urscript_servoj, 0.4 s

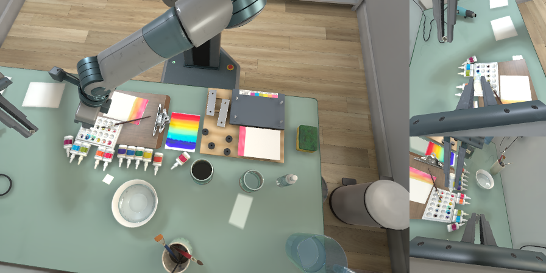R joints 90 65 -79 87 -70 63 -69, 716 -390 200, 44 52 -73, 89 -16 43, 11. L joints 113 -7 -119 73 -49 37 153, 649 -264 146, 12 -51 -85, -99 -4 -12, 19. Torso joints 558. Base. Camera 863 146 770, -31 -5 -95, -12 99 -1
servoj([1.5653, 1.1383, -1.3724, 1.5271, -1.2265, 1.0957, -1.2102]) # right
rq_move(232) # right
servoj([1.9691, -0.1263, -2.0854, 1.2692, -0.8523, 0.6516, 2.6752]) # left
rq_move(217) # left
set_torso([0.558])
set_base([0.000, 0.000, 0.0000])

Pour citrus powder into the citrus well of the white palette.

servoj([1.5693, 1.2320, -1.3343, 1.5199, -1.1706, 1.1768, -1.2939]) # right
rq_move(255) # right
servoj([1.9890, -0.2685, -2.2108, 1.2797, -0.8791, 0.6612, 2.8189]) # left
rq_move(220) # left
set_base([0.000, 0.000, 0.0005])
